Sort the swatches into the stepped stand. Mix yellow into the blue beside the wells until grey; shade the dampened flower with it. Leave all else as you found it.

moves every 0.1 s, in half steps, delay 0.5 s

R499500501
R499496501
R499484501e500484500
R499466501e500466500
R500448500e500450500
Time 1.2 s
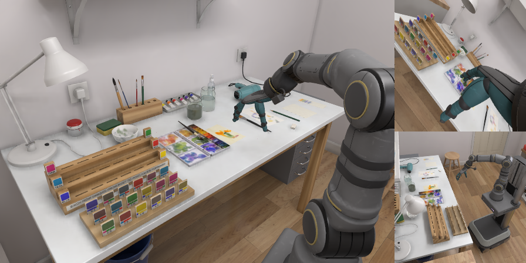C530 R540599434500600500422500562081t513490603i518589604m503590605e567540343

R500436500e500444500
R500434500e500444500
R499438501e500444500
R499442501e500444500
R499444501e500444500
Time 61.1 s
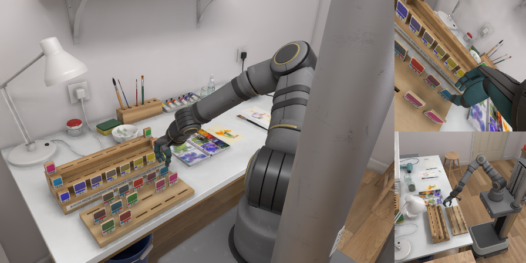C530 R474638440500600500434500575020t513523604i518556606m503556605e552545398

Rt500504500i500495500m500495500
R500504500t500504500m500495500
Rt500504500i500495500m500495500
Rt499500500i500499500m500495500
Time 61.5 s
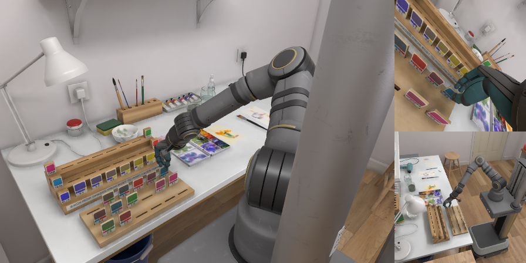C530 R474643441500600500434500575011t513527604i518550605m503552605e552549400

R500498500t500503499i500498499m501500500
R500484500t500508497i500496498m501500499
R500466500t501512495i499493497m500499498
R500438500t501512496m500497498
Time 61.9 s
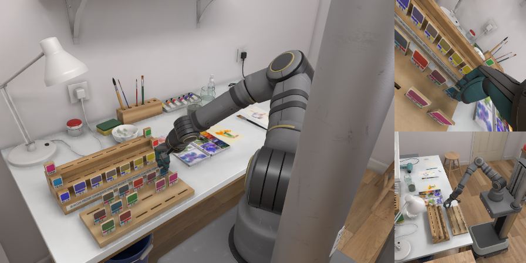C530 R474645441501600500434501575002t513531605i518546606m503546605e552551401

R496416499t501510496
R477402495t501510497e488436459
R454404491
R421430482i500492497
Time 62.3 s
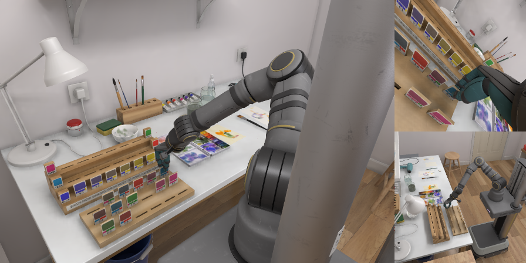C530 R474644441501600500434501575001t513532604i518545605m504546605e552550401

R394462476
R377488471
R370500470e409530531
R368504469e406538528
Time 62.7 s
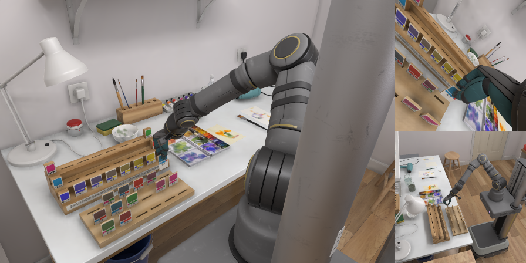C530 R472631440500600500434500575000t513533604i517545605m503546605e551541396

R368504469e403542523
R368504469e399544513
R368504469e395546505
R368504469e392550496
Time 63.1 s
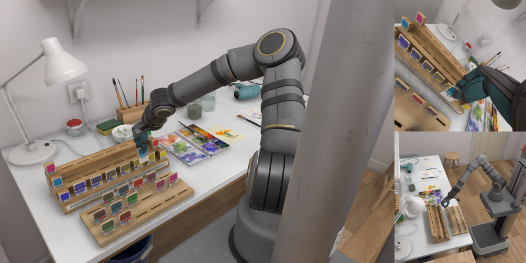C530 R456624437501600500434501575000t513533604i518545605m504546605e542539396

R370504470e392554488
R376504473e397556479
R390508475
R420516481
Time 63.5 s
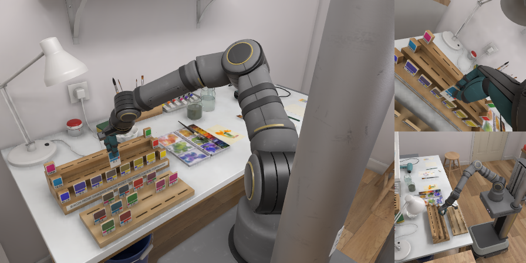C530 R434625432501600499434501575000t513533604i518545605m504546605e526546400

R453522489
R479518497
hold
hold
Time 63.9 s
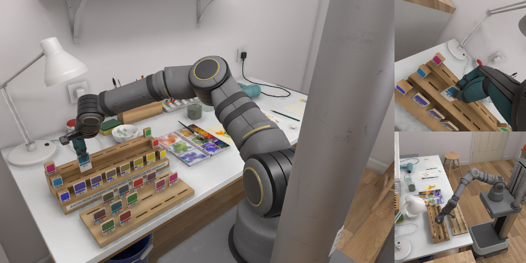C530 R413626427501600499434501575000t513533604i518545605m504546605e508554399

R501500501
hold
hold
Rt502510496
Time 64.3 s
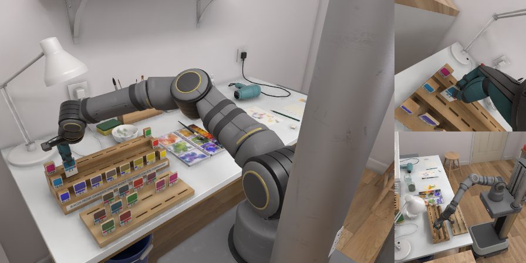C530 R404629424501600499434501575000t513533604i518545605m504546605e499561395

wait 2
R503500500501502501500
R506504497503504503500
R508508497502504504500
R510508495502504504500
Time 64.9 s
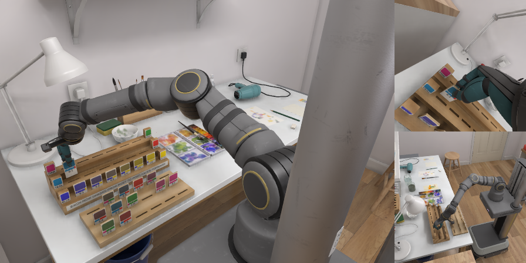C530 R404629425501600500434501575000t513533604i518545605m504546605e498561395

R510510495503506503500
R510510495503506503500
R506512497
R504512498
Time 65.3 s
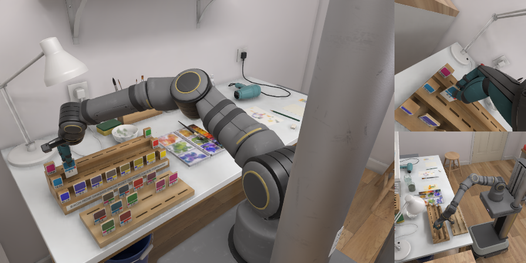C530 R405630424500600500435500576000t513533604i518545605m504546605e498560395

R503514500501500501500
R501514501
R501514501
R501514501
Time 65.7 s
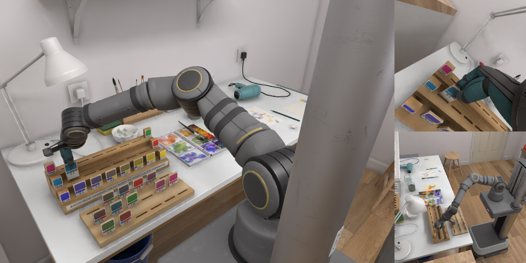C530 R406631424498600502437497578000t513533604i518545605m504546605e499559395

R500512500
hold
hold
hold
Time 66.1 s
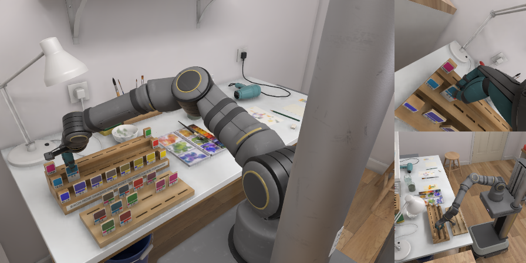C530 R406634423497600503438496578000t513533604i518545605m504546605e499560395

Rt502509497i499493497
Rt501504499i500497499m500498499
R501500501t500499500i501500500m500501500
R501502501i500501500
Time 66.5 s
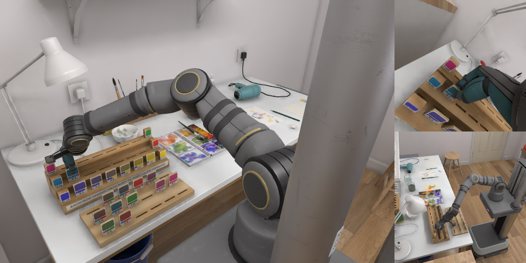C530 R406636424497600503438496578000t513533604i518545605m504546605e499561395

Rt500499500i500502500m500502500
Rt500498500i500502500m500502500
R501498501t500497500i500503500m500504500
R501492501t500493500i500509500m500507500
R503482500m500507500
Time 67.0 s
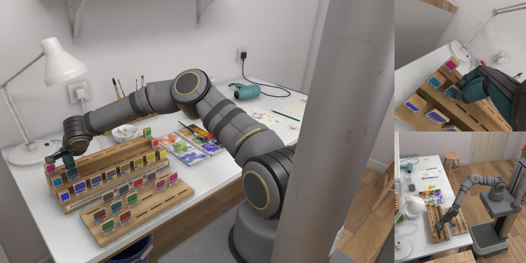C530 R406636424497600503438496578002t513531604i518545606m503547605e498561395

R501452499t500495500
R508426494e521464500
R536428479499498499500e543446504
R569454457e563434506
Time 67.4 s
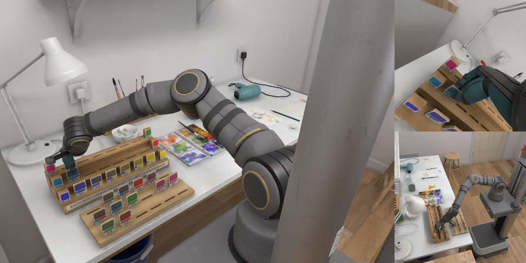C530 R406636424497600503438496578008t513529604i518548606m503550605e498561395

R596494439497496497500e571434505
R610526430e569442501
R616546427496496496500e564452499
R617554425e557460498
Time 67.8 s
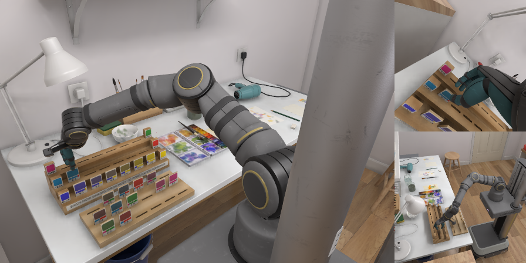C530 R407628423497600503438496578020t513523604i518556606m503556605e500558395

R613554427496496496500e549468496
R603550432e542478498
R583540445
R559528462497498497500
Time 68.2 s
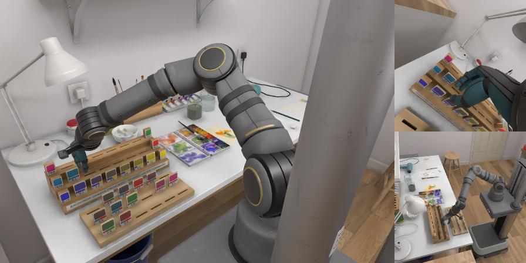C530 R421627414498600502436497577020t513523604i518556606m503556605e510547396

R533516479
R517508491
hold
hold
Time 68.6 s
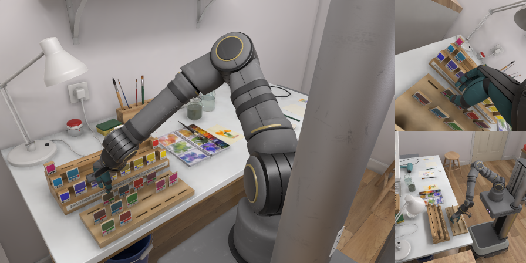C530 R439636402499600501435499576020t513523604i518556606m503556605e519541396

hold
hold
hold
R499516501t500505500i500494500m500496500
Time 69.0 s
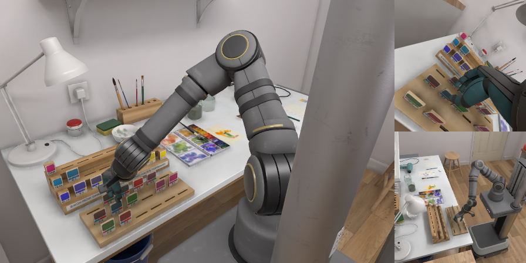C530 R445638398500600500434500575020t513523604i518556606m503556605e522540396

R497532503
R497540503i500494500m500495500
R499536501t500504500i500494499m500495500
R500522500t500504500i500494500m500495500
Rt500504500i500494500m500495500
Rt500504500i500495500m500495500
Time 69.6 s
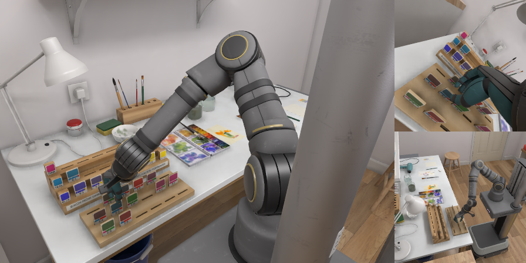C530 R445640398500600500434500575016t513525604i518553606m503554605e522541396

Rt500501500i500498499m500495500
Rt500502500i499496499m500500499
R501498501t500506498i499494498m500500499
R501484501t501512496i499494497m500499499
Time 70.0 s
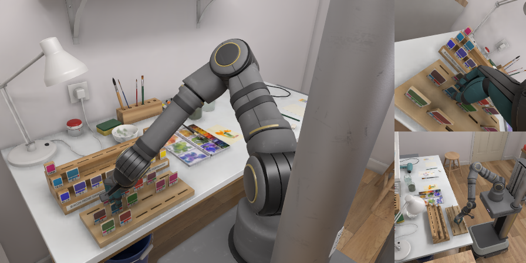C530 R445645399500600500434500575004t513530604i518546606m503548605e520545398

R501462501t501513495i499493497m500498499
R497430503t501512496i499491497m500497499
R493408510
R472410534e519456471
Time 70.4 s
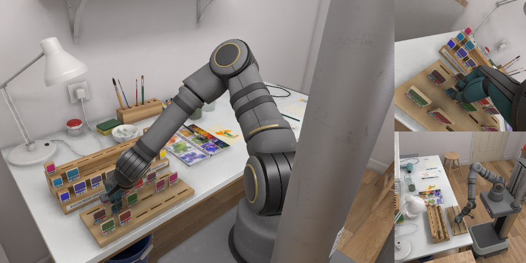C530 R445645398500600500434500575002t513530605i518543606m503545605e519545398

R447426560m501496498e501486490
R423452587e478522512
R411476600500500500500e460546526
R407490607e449564529
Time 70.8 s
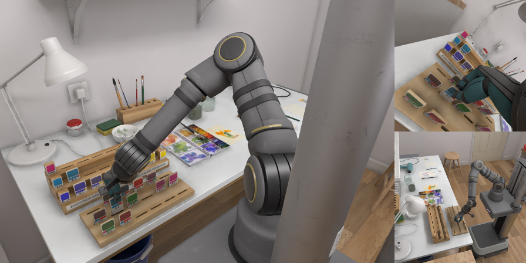C530 R445638399500600500434500575000t513532604i517544606m503545605e521542396

R407496607e442572528
R410500604e437576521
R418502596e436576514
R439514572
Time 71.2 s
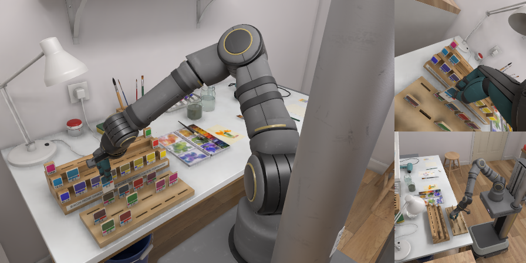C530 R436627408500600500434500575000t512532604i517543606m504545605e522537393

R465522547
R484520523
R493512510
hold
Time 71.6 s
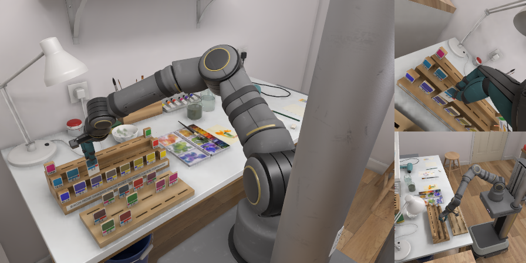C530 R420626425501600499434501575000t512532604i517543606m504545605e513548398

hold
hold
Rt503511496
hold
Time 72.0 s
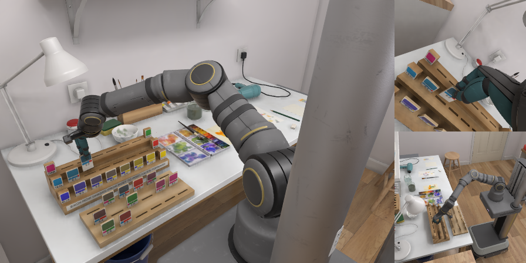C530 R414629433500600499434501575000t512532604i517543606m504545605e506557399

hold
R503500500501502501500
R506504497503506503500
R510506495503510506500
R510508493503512506500
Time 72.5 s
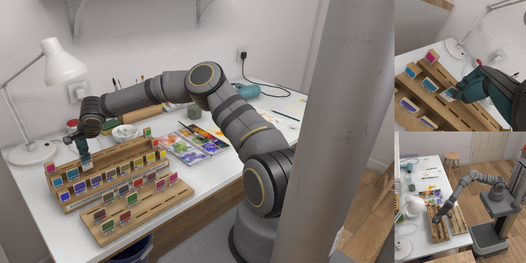C530 R414629433500600500434500575000t512532604i517543606m504545605e506557399

R510508493503512506500
R508512494503510503500
R506512497
R501514499
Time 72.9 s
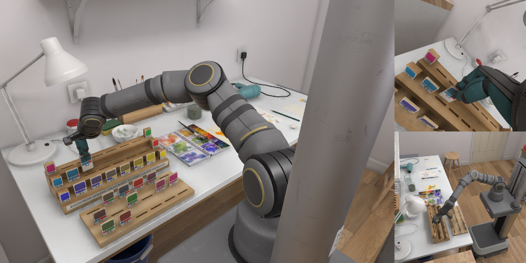C530 R414629433500600501435499576000t513532604i517543606m504545605e506557399

R500514500
R501514501
R501514501
R501514501
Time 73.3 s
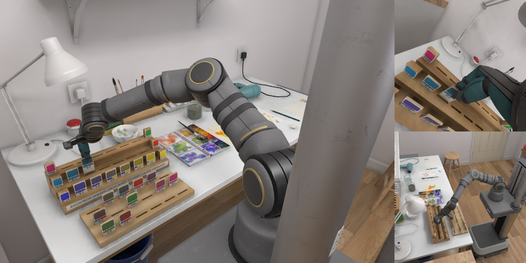C530 R415631432497600503440496580000t513532604i517543606m504545605e506555398

hold
Ri500493497
hold
hold
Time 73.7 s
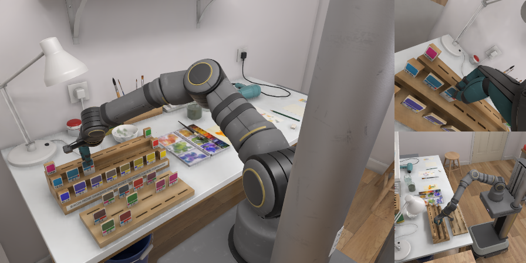C530 R416633432497600503441496581000t513532604i517543606m504545605e506556398

hold
R500500500t501506498i499496499m500498499
R500502500t500501500i500499500m500499500
Rt500499500i500501500m500501500
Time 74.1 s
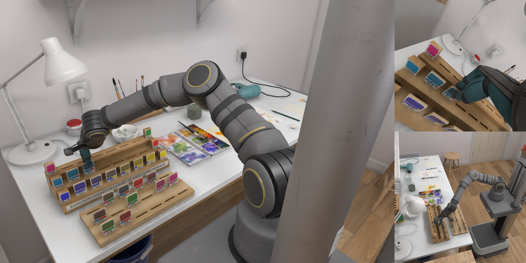C530 R416635432497600503441496581000t513532604i518543606m504545605e505557398

R501502501t500498500i500503500m500502500
Rt500498500i500503500m500502500
R503498500t500498500i500506501m500503500
R501494499t500492500i501514499m500508500
R500484500i500514500m500508500
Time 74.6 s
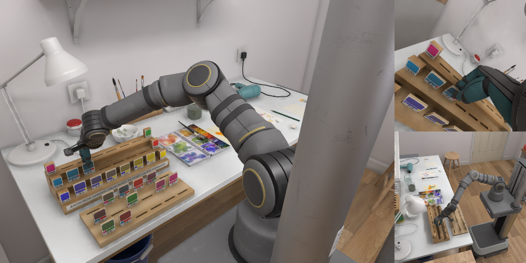C530 R416635432497600503441496581001t513531604i519544606m504545605e505557398

R501460501t500496499i499509498
R507438498t500499500i499503499
R532436486500498500500m499501500e540454498
R560454470499496499500
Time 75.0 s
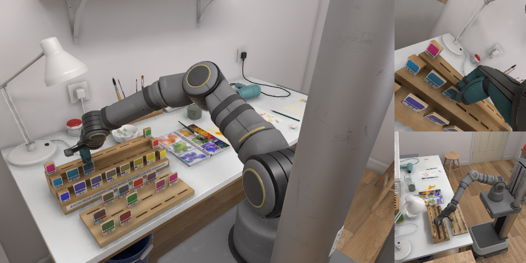C530 R416636432497600503441496581005t513528605i518544606m504548605e505557398

R583488457497494497500
R594518451497492497500t500501500
R600538447496492496500e564460496
R601548449496492496500e559468497
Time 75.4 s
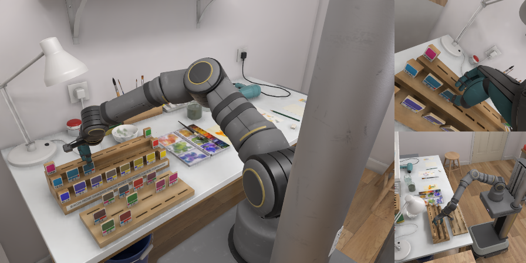C530 R416631432497600503441496581021t513522604i518556605m504555605e506554398

R596548452496492496500e552478499
R582546458496492496500
R557542471
R532534483
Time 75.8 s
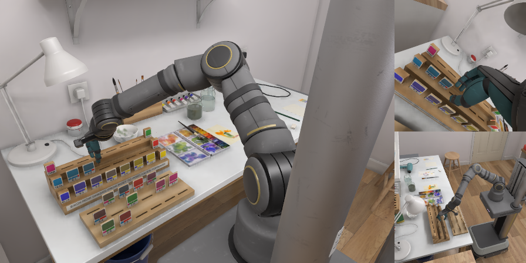C530 R427626426497600503439496579021t513522605i518556605m503556605e516545397

R514522494
R506512497
R501504499
hold
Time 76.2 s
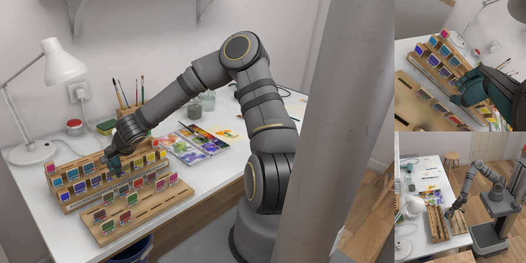C530 R442634418499600501435499576020t513523605i518556605m503556605e525541397

hold
hold
hold
R497516503t500506500i500496500m500495500
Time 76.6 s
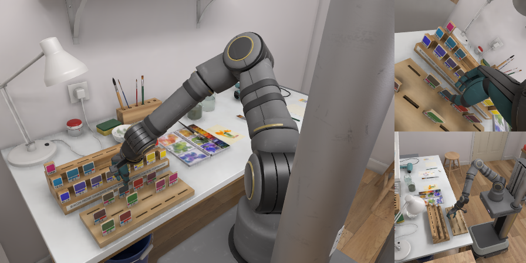C530 R446638416500600500434500575020t513523605i518556605m503556605e526542398

R496532504
R496540504t500506500i500496500m500495500
R499534501t500505500i500495500m500495500
R500520500t500505500m500495500
R500510500t500505500i500495500m500495500
Rt500505500i500495500m500495500
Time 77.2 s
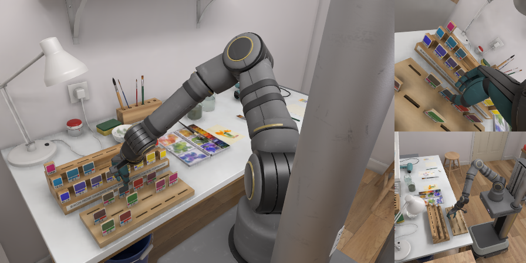C530 R446639416500600500434500575018t513524605i518555605m503555605e526542398

Rt500501500i500495500m501500500
Ri500496500m500500499
R501498501t500507498i500498499m500497499
R501482501t501512496i499496498m500495499
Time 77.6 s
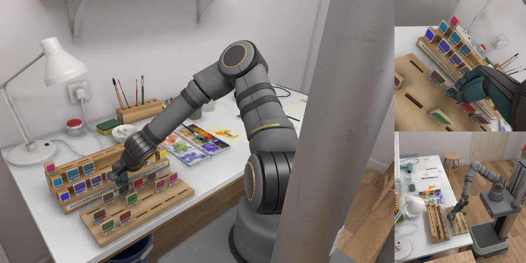C530 R446645416500600500434500575005t513531605i518550605m503548605e524546400

R501462501t501515495i499494497m500495499
R499430501i499493497m501495498
R495406506t501513495m501495497
R474404528
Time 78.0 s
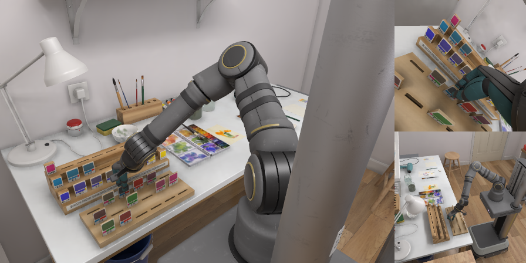C530 R446645416500600500434500575002t513532606i518546606m504547605e524547401

R450418557e491488489
R426448584e470530515
R412476599e452562532
R412496602e441578535
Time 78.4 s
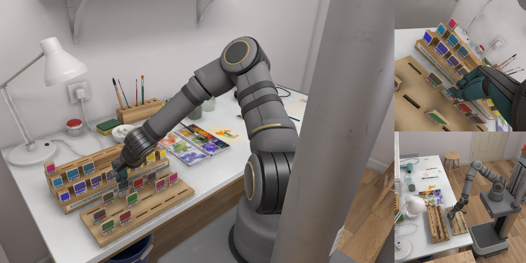C530 R446640416500600500434500575000t513534605i517546606m503546606e526543398

R418506596e438582530
R439516572e447568519
R462524547e462550512
R484522523e479528505
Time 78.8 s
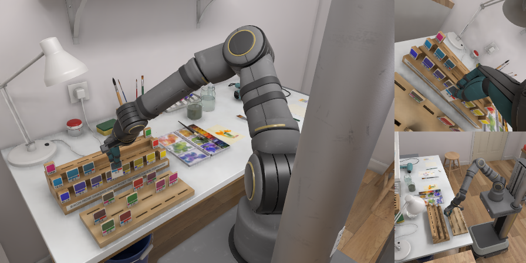C530 R439626424500600500434500575000t513534605i517546605m504546606e525539395

Re490512502
hold
hold
R500500500
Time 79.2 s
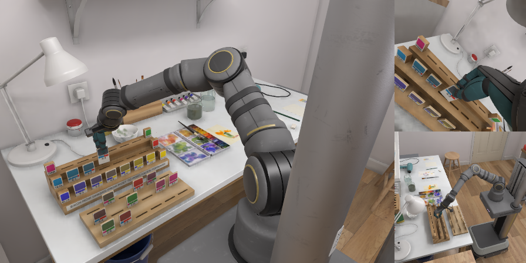C530 R426626439500600499434501575000t513534605i517546605m504546606e515551400

hold
hold
R503500500503498500500
R506504497503496500500
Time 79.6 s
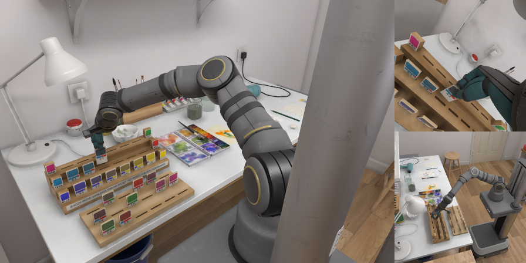C530 R423629442500600500434500575000t513534605i517546605m504546606e513555401

R508506494506494500500
R508508491506492500500
R508508491504492501500
R508508491504490501500t501511496m500494497
R507510493
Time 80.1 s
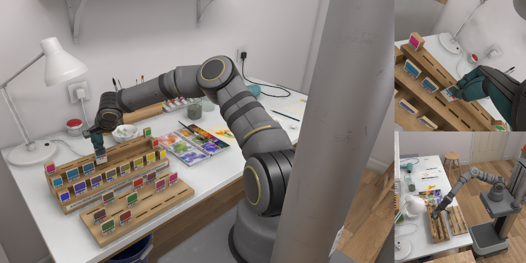C530 R423629441500600500434500575000t513534605i517546605m504546606e513555401

R505512494
R503514497
R501514499
R500514500
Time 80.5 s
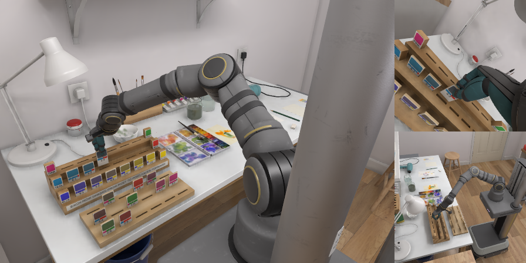C530 R424630440500600503431498573000t513534605i517546605m504546606e514553401

R501514501
R501514501
hold
hold
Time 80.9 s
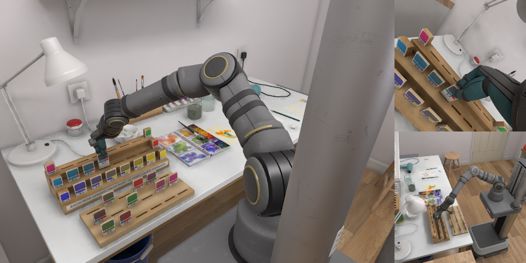C530 R425632439499600504429496571000t513534605i517546605m504545605e514553401

hold
R500500500
hold
hold
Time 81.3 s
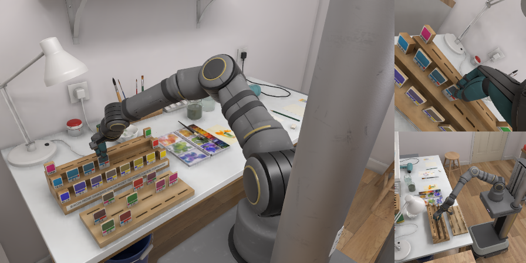C530 R425635439499600504429497570000t513534605i517546605m504545605e514554401

Rt500506498i500496499m500497499
R500502500t500501500i500499500m500499500
Rt500499500i500501500m500501500
R501502501t500499500i500502500m500502500
R501500501t500498500i500502500m500503500
R501498501t500498500i500503500m500503500
R500494500t500492500i500507500m500507500
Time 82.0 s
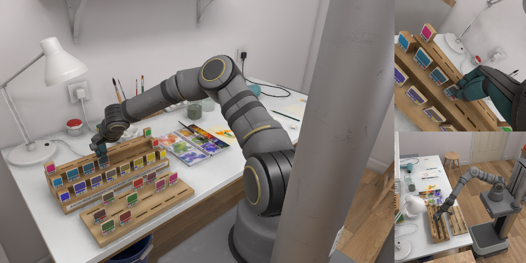C530 R425635439499600504429497570000t513534605i517546606m504545605e514554401

R500484500t500492499m500507499
R501458499e513484498
R502434491m500503500e520470493
R508434464500502500500e522454485
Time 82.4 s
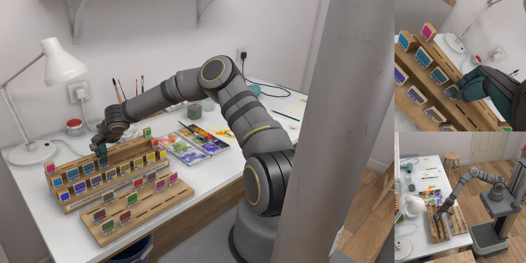C530 R425636439499600504429497570004t513532605i517548606m504548606e514555401

R515454430499502499500e519446477
R520486401499504499500e512448473
R523514389496504499500
R526532383496504499500
